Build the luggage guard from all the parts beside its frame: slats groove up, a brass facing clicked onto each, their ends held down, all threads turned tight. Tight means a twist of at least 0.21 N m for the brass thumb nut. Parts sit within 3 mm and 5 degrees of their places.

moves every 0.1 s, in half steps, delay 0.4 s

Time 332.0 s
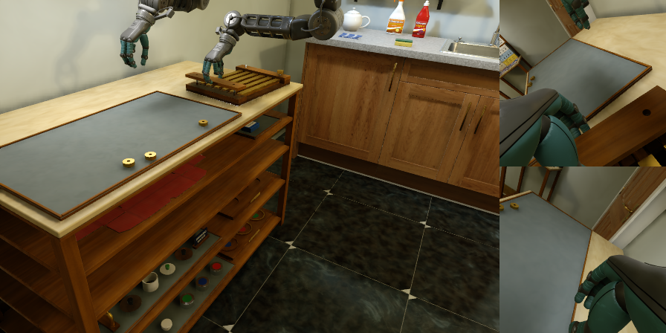C530 R406574561500600500438500421026t515527624i524567625m506567625r490540566e443528668 L467595588498600500559502581046t515491624i524430626m507429625r490457556e564535566

hold
hold
L500504500
L500508498
L502508498
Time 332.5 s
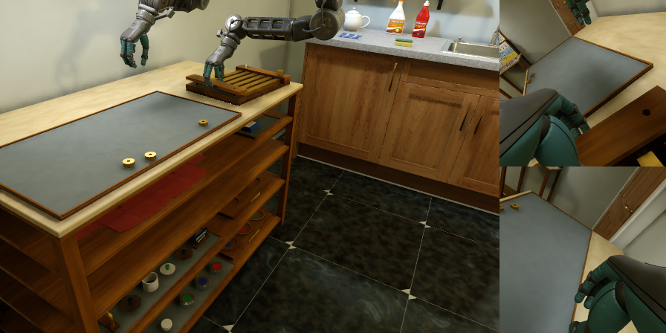C530 R406574561500600500438500421026t515527624i524567625m506567625r490540566e443528668 L467597588497600501559501581046t515491624i524430626m507429625r490457556e564535566

L502506498
L502504502
L503502504
L499500504
L494500501
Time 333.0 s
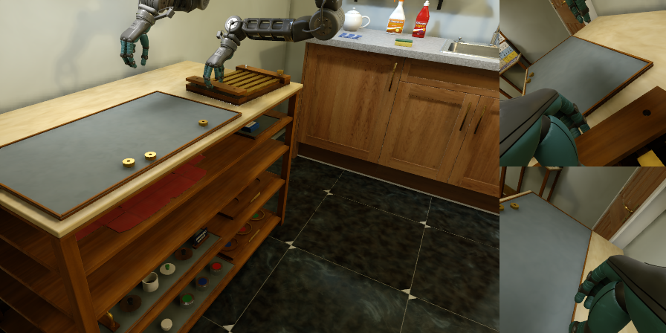C530 R406574561500600500438500421026t515527624i524567625m506567625r490540566e443528668 L467598588497600501559501581046t515491624i524430626m507429625r490457556e564535566

L495502497
L499502494
L501510496
L502516500
L502512502
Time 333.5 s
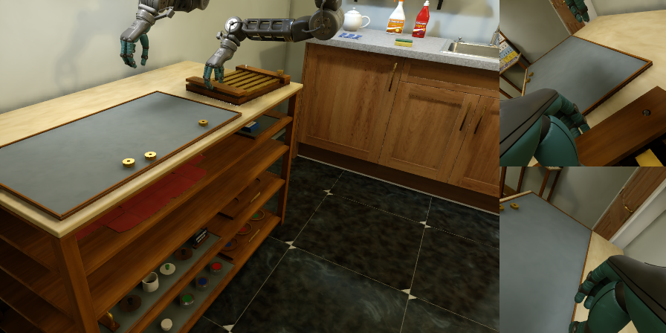C530 R406574561500600500438500421026t515527624i524567625m506567625r490540566e443528668 L467599588497600501559501581046t515491624i524430626m507429625r490457556e564535566

hold
hold
L500500500
Lt501482499i499509498m499509498
Lt500494500i500503499m500503499
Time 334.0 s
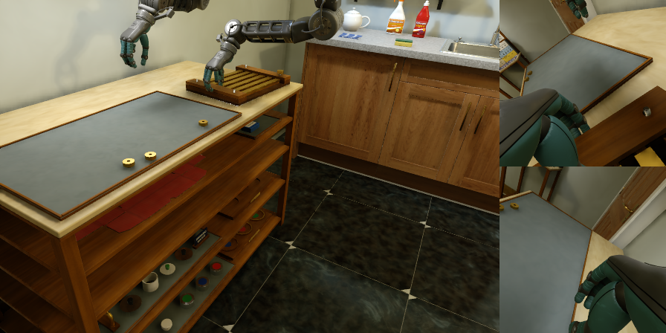C530 R406574561500600500438500421026t515527624i524567625m506567625r490540566e443528668 L467601588497600501558502581046t515491624i524430626m507430625r490457556e563535566

L500500500t500501500i500499500m500499500
Lt500503500i500497500m500497500e495502495
Lt500504500i500495500m500495500
Lt500508499i500483499m500484499r500502504
Lt500505500i500486500m500487500r500503506
Lt500499500i500492500r500502507
L500498500t500493500r500500506
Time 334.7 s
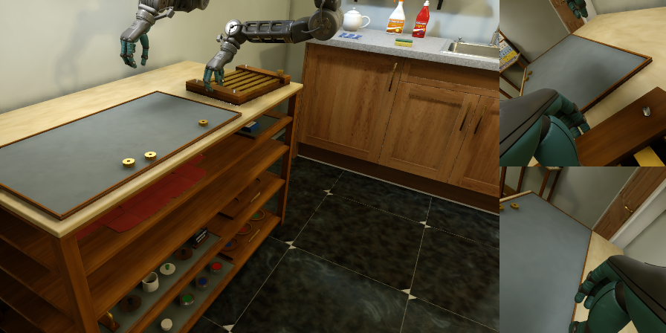C530 R406574561500600500438500421026t515527624i524567625m506567625r490540566e443528668 L467601588497600501559502581052t515494624i524427626m506427625r490457556e563535566

L500488500r500500504
L500474500
L500456500
L500442500
L500448500
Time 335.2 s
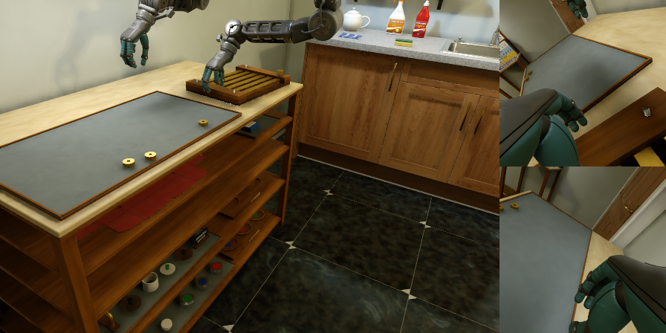C530 R406574561500600500438500421026t515527624i524567625m506567625r490540566e443528668 L467601588497600501559501581067t515495624i524413626m507413625r490460564e563535565

L500462500
L500482500
L500494500
hold
hold
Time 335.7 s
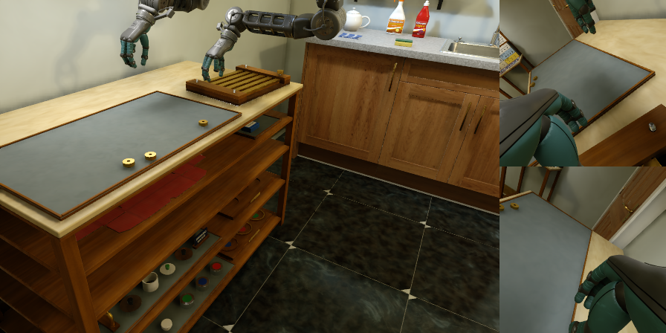C530 R406574561500600500438500421026t515527624i524567625m506567625r490540566e443528668 L467590588497600501559501581065t515493624i524413626m506413625r490460566e565534566

L499500480498506498500t500489501i500511500m500511500
L497502456498514498500e507502454
L496506420500522500500t500498500i499499500m500501500e516500423
L496508397500528500500t501493499i499501499m500503499e523496403
L496508385500532498500t500498500i500503500m500503500
L496506383500534498500t500497500i500505500m500504500
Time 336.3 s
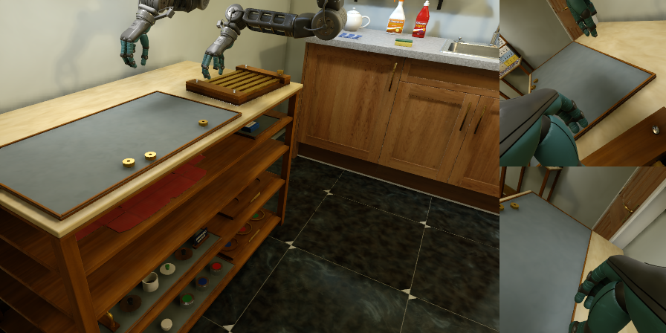C530 R406574561500600500438500421026t515527624i524567625m506567625r490540566e443528668 L467588586497600500561502579053t515488625i524419626m506419626r490460566e566534565

L494506384500534500500t500496500m500502500
L494506384500534500500t500500499i500501500m500501500
L496508385500534498500t500501500m499500500e512460393
L496508385500534498500m500499500
L496508383500534498500
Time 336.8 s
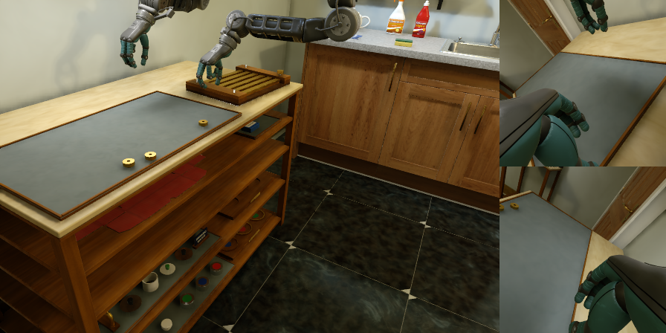C530 R406574561500600500438500421026t515527624i524567625m506567625r490540566e443528668 L466590559498600500580501560042t515482625i524424626m506425625r490460566e571533542

L496508385502534500500
L495512389502532500500
L496518397500528500500
L497530432500520500500
L499538468
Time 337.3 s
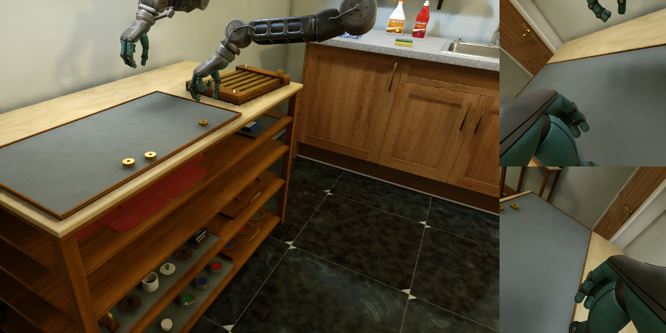C530 R406574561500600500438500421026t515527624i524567625m506567625r490540566e443528668 L465591529500600500594500533043t515482624i524424626m506424625r490460566e574522516

L501528494
L502512500500500500500
hold
hold
L500510512
